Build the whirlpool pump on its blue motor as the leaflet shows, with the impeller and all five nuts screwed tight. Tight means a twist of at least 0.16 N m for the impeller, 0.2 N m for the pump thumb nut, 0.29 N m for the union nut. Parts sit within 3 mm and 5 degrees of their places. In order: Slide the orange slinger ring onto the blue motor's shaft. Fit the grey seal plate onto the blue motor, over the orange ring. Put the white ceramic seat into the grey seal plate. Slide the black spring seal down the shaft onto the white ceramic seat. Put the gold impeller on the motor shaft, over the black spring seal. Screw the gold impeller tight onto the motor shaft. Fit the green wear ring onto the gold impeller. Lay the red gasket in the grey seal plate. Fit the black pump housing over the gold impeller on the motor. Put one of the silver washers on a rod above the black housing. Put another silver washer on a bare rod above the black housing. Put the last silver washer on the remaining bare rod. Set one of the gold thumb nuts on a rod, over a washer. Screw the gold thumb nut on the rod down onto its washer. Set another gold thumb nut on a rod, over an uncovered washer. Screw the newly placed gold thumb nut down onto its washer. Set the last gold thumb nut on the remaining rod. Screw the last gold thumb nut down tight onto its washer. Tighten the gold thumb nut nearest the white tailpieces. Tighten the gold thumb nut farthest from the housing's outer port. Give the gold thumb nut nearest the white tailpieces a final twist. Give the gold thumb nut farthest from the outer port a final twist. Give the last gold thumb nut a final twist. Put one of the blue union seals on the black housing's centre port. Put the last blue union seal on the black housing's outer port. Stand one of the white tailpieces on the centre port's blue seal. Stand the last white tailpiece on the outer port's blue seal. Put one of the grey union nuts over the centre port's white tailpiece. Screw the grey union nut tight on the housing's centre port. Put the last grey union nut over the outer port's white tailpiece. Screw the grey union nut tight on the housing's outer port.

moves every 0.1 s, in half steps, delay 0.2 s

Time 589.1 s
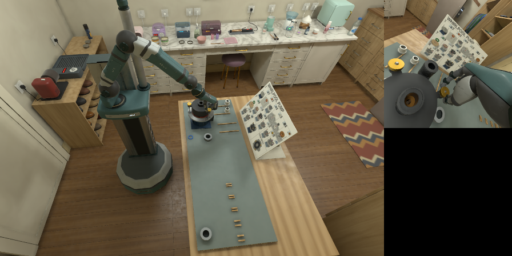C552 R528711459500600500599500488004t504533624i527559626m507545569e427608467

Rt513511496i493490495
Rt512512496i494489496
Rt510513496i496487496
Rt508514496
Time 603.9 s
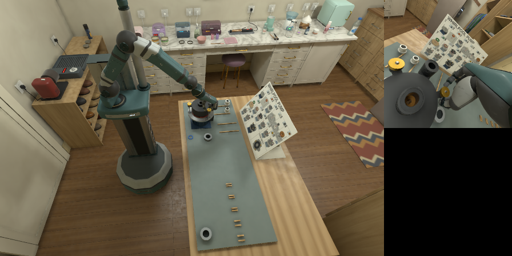C552 R528711459500600500599500488016t509526624i523567626m507545569e427608467

Rt505511499i497489498
Rt510513498i493487496
Rt511509499i494491497
R500500500
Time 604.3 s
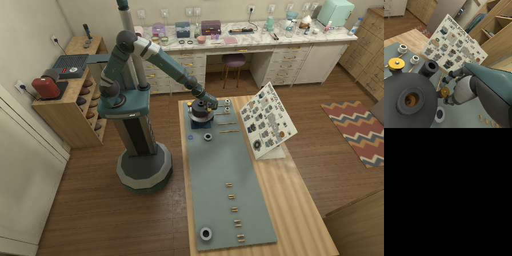C552 R528711459500600500599500488002t502535624i529558625m507545569e427608467

Rt511508499i494491497
Rt512509497i494491496
Rt512510497i493491496
Rt512511496i493490496
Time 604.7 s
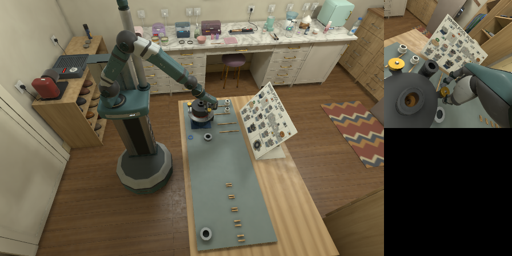C552 R528711459500600500599500488004t504533625i527559626m507545569e427608467

Rt512512496i494489496
Ri496488496
Rt508514496
Rt503500500i498501500
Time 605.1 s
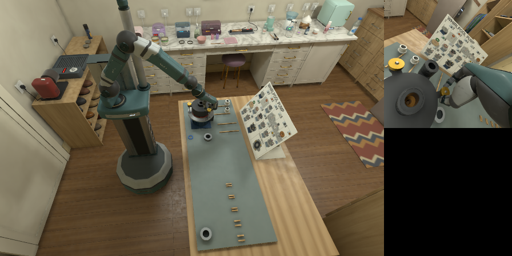C552 R528711459500600500599500488010t512530625i519563626m507545569e427608467

Rt502497499i499503500
Rt501496499i499504500
Rt497497499i502503499
Rt490499500i508500500
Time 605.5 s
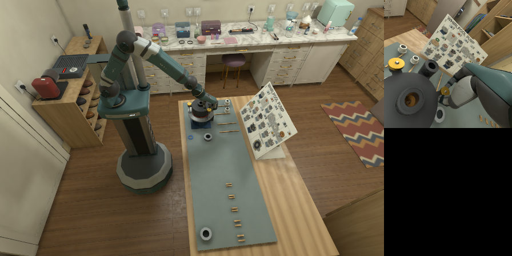C552 R528711459500600500599500488013t516528625i515566626m507545569e427608467

Rt485504500i514496500
Rt485507500i514493500
Rt493508500i508492499
Rt502510499i500490498
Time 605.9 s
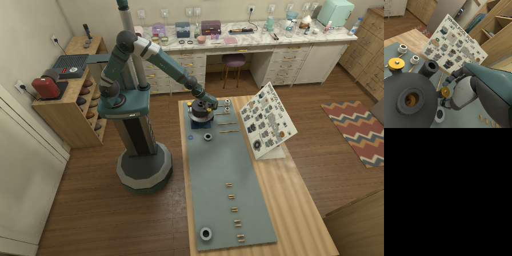C552 R528711459500600500599500488014t505527624i526566626m507545569e427608467

Rt509513499i494488497
Rt510513499i493488497
Rt511508499i494491497
Ri494491497
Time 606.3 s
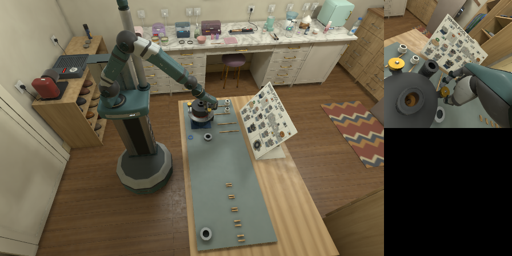C552 R528711459500600500599500488002t502535624i529558625m507545569e427608467

Rt512508498i494491496
Rt512509497i494491496
Rt512511497i493490496
Rt512512496
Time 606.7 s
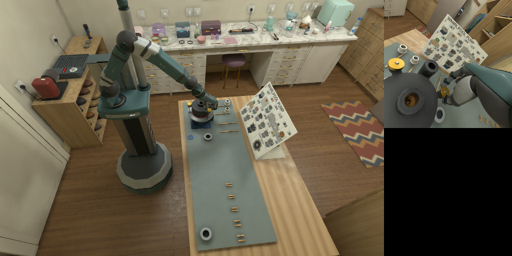C552 R528711459500600500599500488006t505532625i526560626m507545569e427608467

Rt511513496i494488496
Rt510514496
hold
Rt502498499i499502499
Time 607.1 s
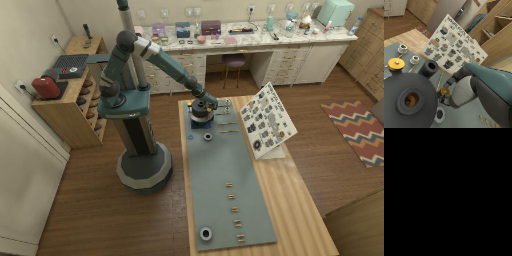C552 R528711459500600500599500488010t514529625i517564626m507545569e427608467

Rt501495499i500505499
Rt499496499
Rt493498500i506502500
Rt486502500i512498500
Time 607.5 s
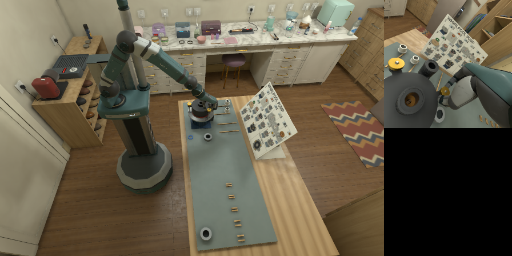C552 R528711459500600500599500488014t517527624i515566625m507545569e427608467

Rt484506500i515494500
Rt489508500i510492500
Rt498510500i502491500
Rt506512499i495488498
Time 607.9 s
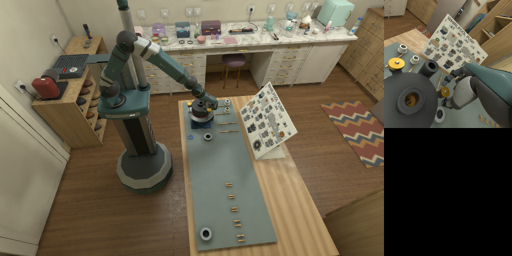C552 R528711459500600500599500488012t502528624i529565625m507545569e427608467

Rt510513498i493487496
Rt511508499i495491497
Rt511507499i495491497
Rt512507499i495491497
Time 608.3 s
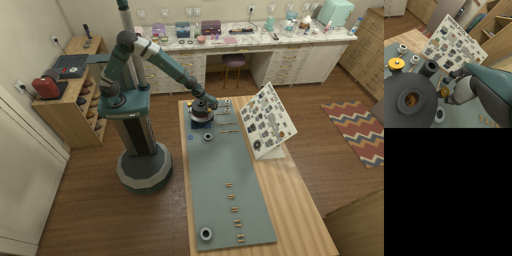C552 R528711459500600500599500488002t502535624i528558626m507545569e427608467

Rt512509498i494491496
Rt512510497i493491496
Rt512511496i493490495
Rt512512496i494489496
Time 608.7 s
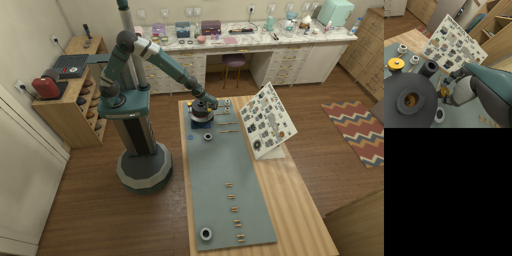C552 R528711459500600500599500488006t505532625i526560626m507545569e427608467

Rt511513496i496487496
hold
Rt503499500i498501500
Rt501496500i499503500
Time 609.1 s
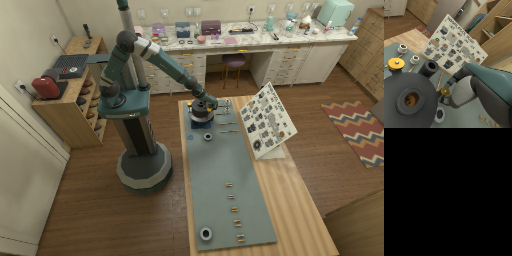C552 R528711459500600500599500488010t515530625i516564626m507545569e427608467

Rt501495499i500504499
Rt496497499i503503499
Rt489500500i510500500
Rt484505500i514495500
